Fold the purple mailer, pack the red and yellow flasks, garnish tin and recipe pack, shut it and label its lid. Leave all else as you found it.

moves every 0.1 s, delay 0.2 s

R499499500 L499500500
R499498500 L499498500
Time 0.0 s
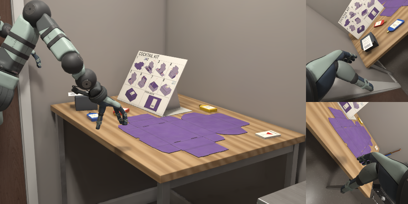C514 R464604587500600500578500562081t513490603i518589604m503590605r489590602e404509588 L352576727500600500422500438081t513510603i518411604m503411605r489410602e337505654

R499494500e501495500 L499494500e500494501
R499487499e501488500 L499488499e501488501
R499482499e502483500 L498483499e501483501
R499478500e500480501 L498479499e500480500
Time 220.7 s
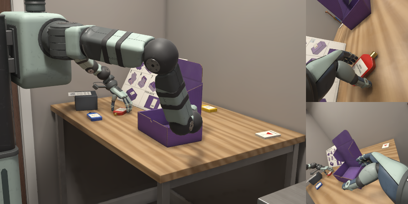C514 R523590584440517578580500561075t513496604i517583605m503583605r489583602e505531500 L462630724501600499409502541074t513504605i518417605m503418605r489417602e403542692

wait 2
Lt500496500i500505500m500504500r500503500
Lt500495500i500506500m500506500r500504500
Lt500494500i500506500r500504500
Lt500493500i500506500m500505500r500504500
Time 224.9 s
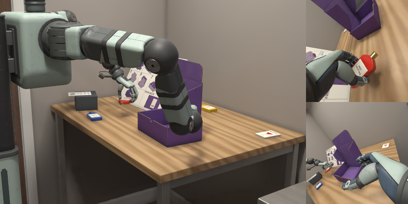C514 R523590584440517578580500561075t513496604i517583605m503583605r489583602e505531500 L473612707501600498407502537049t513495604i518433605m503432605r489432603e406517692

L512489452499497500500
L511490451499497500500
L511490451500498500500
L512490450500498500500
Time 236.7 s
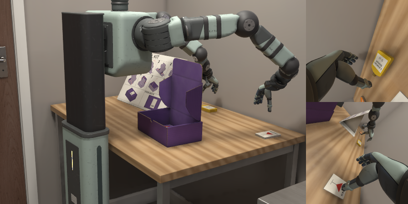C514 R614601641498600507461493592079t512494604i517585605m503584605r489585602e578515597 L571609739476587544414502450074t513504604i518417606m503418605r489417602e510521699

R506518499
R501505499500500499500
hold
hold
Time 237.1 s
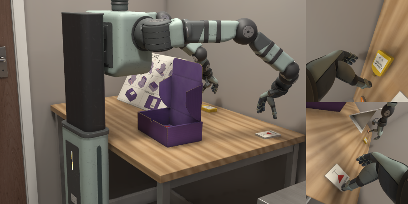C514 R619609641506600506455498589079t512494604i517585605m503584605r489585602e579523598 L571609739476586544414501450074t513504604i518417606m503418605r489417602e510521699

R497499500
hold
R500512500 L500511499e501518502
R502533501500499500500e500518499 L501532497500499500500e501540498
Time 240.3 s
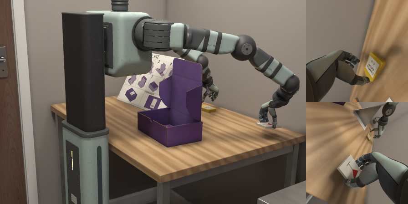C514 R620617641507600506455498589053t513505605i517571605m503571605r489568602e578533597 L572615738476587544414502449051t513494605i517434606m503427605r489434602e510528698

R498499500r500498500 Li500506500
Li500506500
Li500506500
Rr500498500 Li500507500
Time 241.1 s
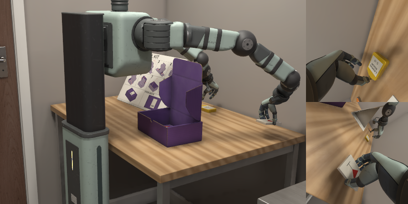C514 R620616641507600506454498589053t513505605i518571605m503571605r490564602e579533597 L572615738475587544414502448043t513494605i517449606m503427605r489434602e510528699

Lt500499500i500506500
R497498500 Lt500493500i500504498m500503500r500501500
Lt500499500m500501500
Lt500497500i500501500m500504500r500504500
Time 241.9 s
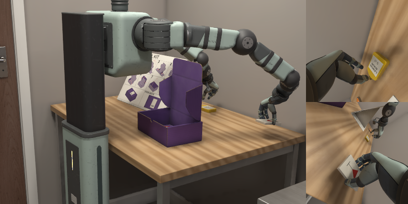C514 R619616641507600506454498589053t513505605i518571605m503571605r490564602e579532598 L572615738475587544414502448028t513487605i517459605m503433606r489439602e510528699

Lt500494500m500506500r500505500
Lt500494500m500506500r500505500
Lt500494500m500506500r500505500
Lt500494500m500506500r500505500
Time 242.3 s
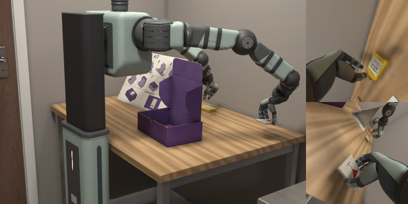C514 R619616641507600506454498589053t513505605i518571605m503571605r490564602e579532598 L572615738475587544414502448018t513480605i517458605m503440606r489445602e510528699

Lt500494500m500506500r500505500
Lt500494500m500506500r500505500
Lt500494500m500506500r500505500
Lt500494500m500506500r500505500
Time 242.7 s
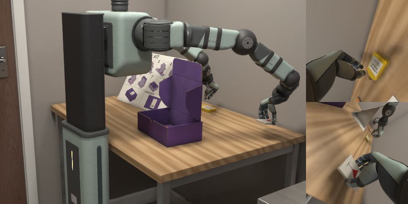C514 R619616641507600506454498589053t513505605i518571605m503571605r490564602e579532598 L572615738475587544414502448008t513473605i517458605m503447606r489451602e510528699

Lt500500499i500494500m500502499r500497500
Rt500515499i499490499m501495500 L497500500496500498500t500505499i500489500m500496499r500492500
L496501500493500495500t500509500i500484501m500492500
L495501500492500494500t500511500i500486500m500490500r500491500
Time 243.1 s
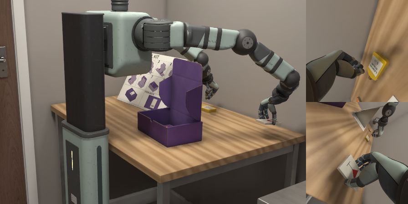C514 R619616641507600506454498589053t513505605i518571605m503571605r490564602e579532598 L571615738476588542414501448006t513471604i517454605m503451605r489451602e510527700

L496500499492500495500t500511500i500488500m500489500r500490500
L497500499494500497500t500511500i500490499m500489500r500487500
L498499499t500511500i500489500m500489500r500488500
Lt500512500i500489500m500489500r500488500
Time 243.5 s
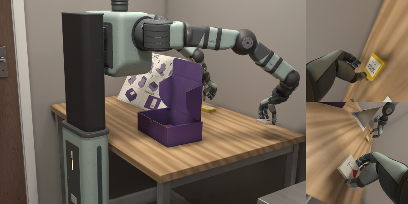C514 R619616641507600506454498589053t512505605i517571605m504571606r490564602e579532598 L570616738482593532414502448034t513484604i517437605m503437605r489438602e507523706

Lt500512500i500489500m500489500r500488500
Lt500512500i500489500m500489500r500488500
Lt500510500i500491500m500491500r500490500
Lm500494500
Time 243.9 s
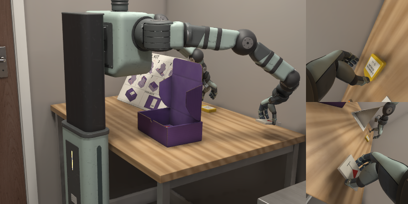C514 R619616641507600506454498589053t512505605i517571605m504571606r490564602e579532598 L571616737482593531414501448062t513498605i518423606m503423605r489422602e507523706

Lr500498500
hold
hold
L498515501
L497530501
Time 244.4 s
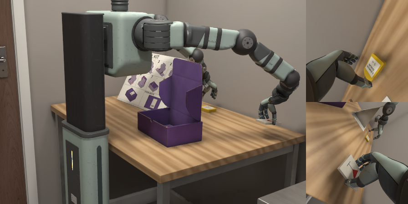C514 R619616641507600506454498589053t512505605i517571605m504571606r490564602e579532598 L570616737482593531414501448074t513504605i518417605m503418605r489417602e507523706

L498530500
L499522500
L498515499
L498510500
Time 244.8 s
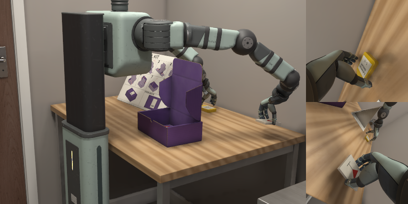C514 R619616641507600506454498589053t512505605i517571605m504571606r490564602e579532598 L571627738482593531414501448074t513504605i518417605m503417605r489417602e508534704

L498504500
hold
L497504500t500499500i501500500
hold
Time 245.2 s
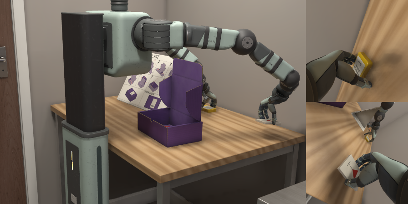C514 R619616641507600506454498589053t512505605i517571605m504571606r490564602e579532598 L571630738483593532414502448075t512505604i517418605m503417605r489417602e508537703

Lt501498500i501501500m500502500r500501500
L498502501t501494500i501504500m500505500r500504500
L500500502i501505500
Lt500493500i501505500m500505500r500504500
Lt500494500i501505500m500505500r500504500
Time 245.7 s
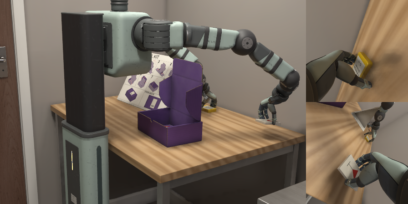C514 R619616641507600506454498589053t512505605i517571605m504571606r490564602e579532598 L571630738483593532414502448070t512503604i517419605m503421605r489419602e508537703

Lt500493500i501506500m500505500r500504500
Lt501493500m500505500r500504500
Lt501494500i500507500m500505500r500504500
Lt501494500i500507500m500505500r500505500
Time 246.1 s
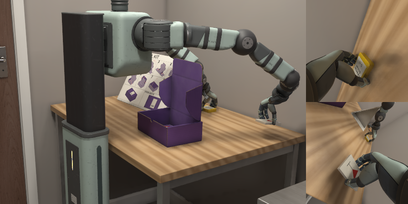C514 R619616641507600506454498589053t512505605i517571605m504571606r490564602e579532598 L572629738483593532414502448057t512495604i517423605m503427605r489425602e508537703

Lt500499500i500507500m500501500r500505500
Li500507501r500505500
Rt502515499 Lr500505500
Lr500502500
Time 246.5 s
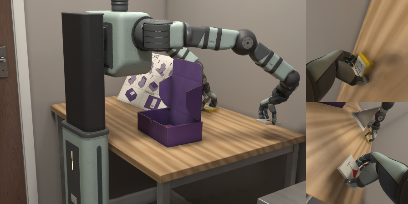C514 R619616641507600506454498589053t512505605i517571605m504571606r490564602e579532598 L572629738483593532414502448053t512493604i517428605m503429605r489430602e508537703

Lr500499500
Li501504500
L496501499
L496497499
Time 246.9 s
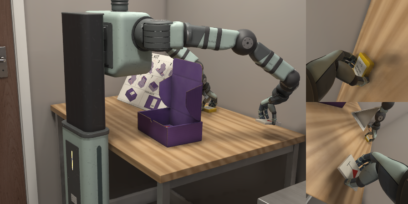C514 R619616641507600506454498589053t513505605i517571605m504571606r490564602e579532598 L572629738483593532414502448053t512494604i517429606m503429605r489431602e508537703

L497492499
L498483500500500500500t500494501i500500499m500501500r500501500
L498474500t501487500i500503500m500503500
Rt500515499 L498468500t501481498i499507499m500505499r500502499
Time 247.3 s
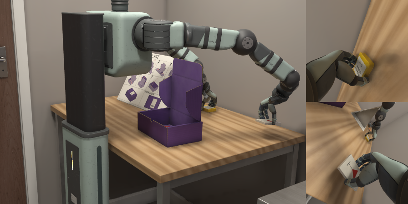C514 R619616641507600506454498589053t513505605i517571605m504571606r490564602e579532598 L571627738483593531414501448052t512494604i518430606m503429605r489430602e508533704

L499468501t501482498i499510500m500506499r500503499
L499479500i499512499m500508498
L498492500t501483498i500512499r500502500
Lm501508499r500502500
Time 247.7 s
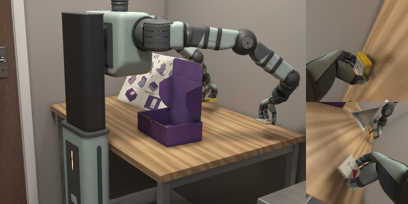C514 R619616641507600506454498589053t513505605i517571605m504571606r490564602e579532598 L571615738483593532414502448049t513491605i517429605m503429605r489433602e507522706

Li500511499m501507499
L499497498
L500483489497503500500t500482497r500502500e496487505
L500467481493507499500
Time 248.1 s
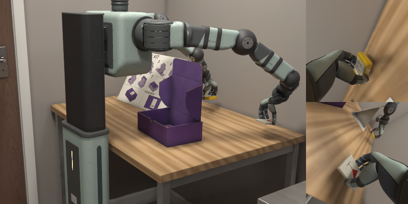C514 R619616641507600506454498589053t513505605i517571605m504571606r490564602e579532598 L571614738483593532414502448049t513491605i518429605m503429605r489435602e507522706

L495457489490509498500
Rt499515499 L489456498488510498500
L480459500488510497500
L474466497488509497500
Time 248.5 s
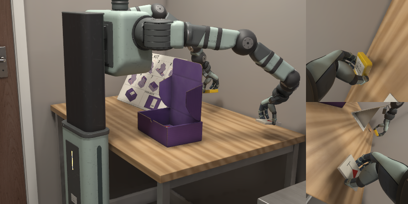C514 R620616641507600506454498589053t513505605i517571605m504571606r490564602e578532598 L571600733487597523409498458049t513491604i518430605m504429605r489437602e499505714

L481479497492506498500
hold
L498499499
hold
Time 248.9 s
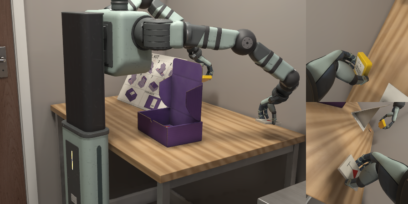C514 R619616641507600506454498589053t512505604i517571605m504571606r490564602e578532598 L563589731492599510405496469049t512491604i518430605m504429605r489437602e488496722

hold
L498499501
B498505494
B495513483
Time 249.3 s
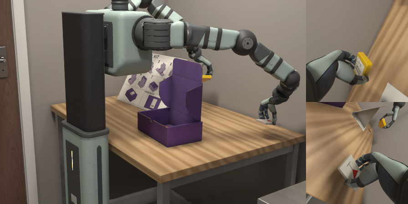C514 R620616641507600506454498589053t512505604i517571605m504571606r490564602e578532598 L563589731492599510405496469049t512491604i518430605m504429605r489437602e488495722

B492523470
B490531459
Rt502515499 B487539450
B485546441
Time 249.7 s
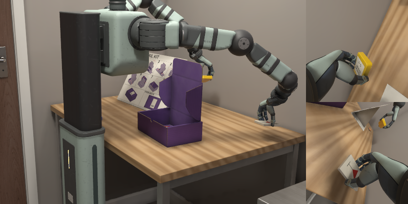C514 R615616634507600505460498592053t512505604i517571605m504571606r490564602e568532593 L564589728492599511403495475049t512491604i518430605m504429605r489437602e488495725

B484552433
B483555429
B482558426
B482559424
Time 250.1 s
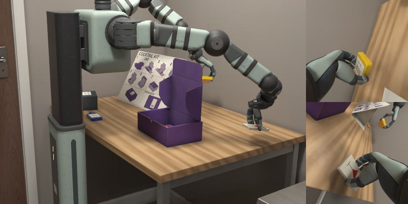C514 R596616619508600504478498598053t513505605i517571605m504571606r490564602e542532586 L564589720495599512400496493049t512491604i518430605m504429605r489437602e490496731

B483558424
B483556427
B484552432
B486547440
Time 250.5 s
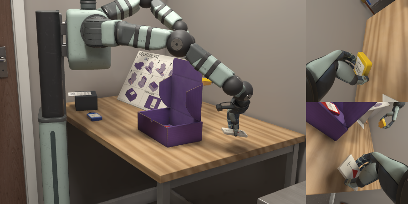C514 R571616604509600502501498600053t513505605i517571605m504571606r490564602e511532585 L563589710498599513401496517049t512491604i518430605m504429605r489437602e494496737

B487540448
B489532458
B492524469
B495515481
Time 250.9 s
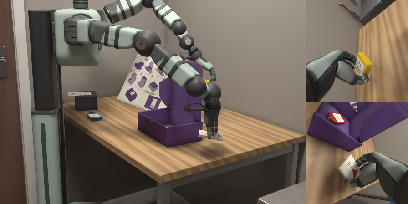C514 R550616597509600500519498598053t513505605i517571605m504571606r490564602e489532588 L561589703500599513406496534049t512491604i518430605m504429605r489437602e497496741

B498506492
hold
hold
hold
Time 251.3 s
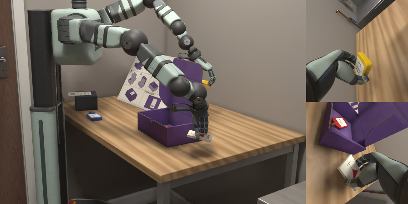C514 R544616596509600500524498597053t513505605i517571605m504571606r490564602e485532589 L561589701501599513408496538049t512491604i518430605m504429605r489437602e498496742

hold
hold
hold
hold
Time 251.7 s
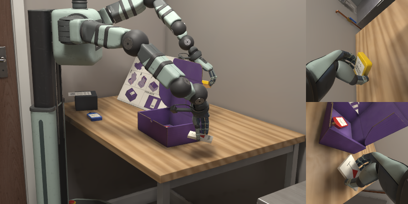C514 R544616595509600500524498597053t513505605i517571605m504571606r490564602e485532589 L561589701501599513408496538049t512491604i518430605m504429605r489437602e498495742

Lt502482497
hold
hold
R498503502t500515499e500508500 L499504501e501507499
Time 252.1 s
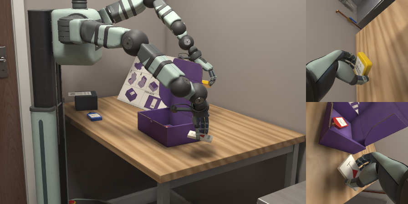C514 R544616595509600500524498597053t513505605i517571605m504571606r490564602e485532589 L561589700501599513408495538049t513491604i518430605m504429605r489437602e498496742

R498511502e500516500 L499511501e501515499
R498516501e500520500 L499516501e501519499
R499513501e500518500 L499514501e501517499
R499506501 L499507501e501511499
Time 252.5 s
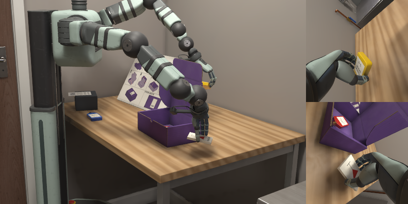C514 R544620596509600500524498597053t513505605i517571605m504571606r490564602e485537589 L561593700501599513408495538049t513491604i518430605m504429605r489437602e498500742

R498500502 Le501504499
hold
hold
hold
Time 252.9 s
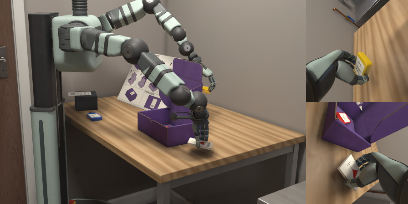C514 R544622595509600500524498597053t513505605i517571605m504571606r490564602e485539589 L561595700501599513408496538049t513491604i518430605m504429605r489437602e498502742

L495485487502501505500
L490468473505502510500t500482498
L489457468505502510500
L491454471504502509500
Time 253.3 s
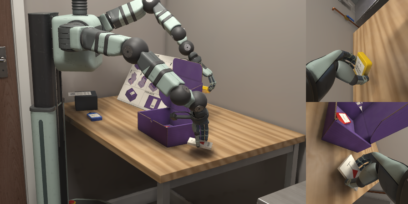C514 R545623596509600500524498597053t513505605i517571605m504571606r490564602e485539589 L559591697496599515409490539049t513491604i518430605m504429605r489437602e497499736

L491452475503502508500
L490451476503503506500
L487452477502504505500
L484454476501504505500
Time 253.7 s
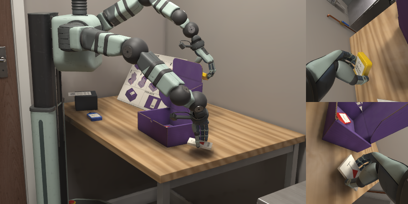C514 R544623595509600500524498597053t513505605i517571605m504571606r490564602e485539589 L555571684483596522412476541049t513491604i518430605m504429605r489437602e491490725

L480454476501504504500
L476456477501505503500
L472459477501505503500
L467463477500506502500
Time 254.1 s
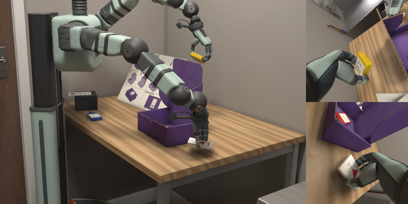C514 R544623595509600500524498597053t513505605i517571605m504571606r490564602e485539589 L547551673479594525416469545049t513491604i518430605m504429605r489437602e482483716

L461470477500507501500
L456479479499508500500
L452492480498510498500e487488509
L452505482498511497500e492491513
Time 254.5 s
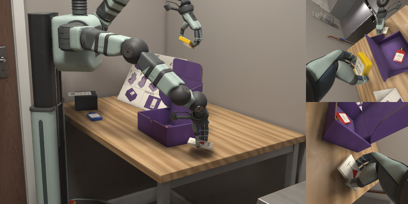C514 R544623595509600500524498597053t513505605i517571605m504571606r490564602e485539589 L532536662479594528422467553049t513491604i518430605m504429605r489437602e472475714

L455520485497512496500
L460533488497512494500
L468542491496512492500
L476548494496512492500
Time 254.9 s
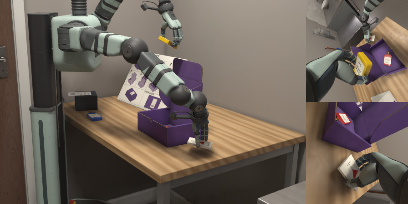C514 R544623596509600500524498597053t513505605i517571605m504571606r490564602e485539589 L513542655490596527431474567049t513491604i518430605m504429605r489437602e470472720

L484551497497512492500
L490554498497512490500
L496553499496512489500
L500554500496512488500e522527483
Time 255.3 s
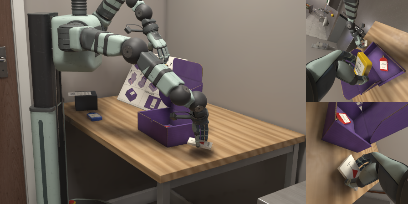C514 R544623595509600500524498597053t513505605i517571605m504571606r490564602e485539589 L505563652507597523442485580049t513491604i518430605m504429605r489437602e475476718

L504551501497512487500
L508549501497511488500e527537487
L511549501498507492500e533547495
L513547501499503496500e532551502
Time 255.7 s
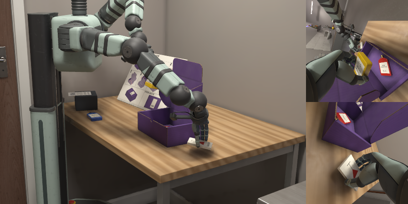C514 R544623595509600500524498597053t513505605i517571605m504571606r490564602e485539589 L506587651528595516457498590049t513491604i518430605m504429605r489437602e485490711

L508529502e520534504
hold
hold
hold
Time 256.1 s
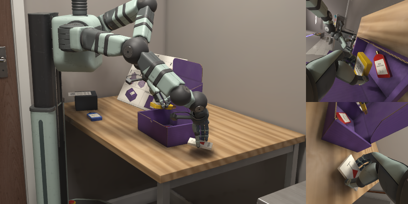C514 R545623596509600500524498597053t513505605i517571605m504571606r490564602e485539589 L511603651534593513461501592049t513491604i518430605m504429605r489437602e494504711

hold
hold
L501500501
L501500500
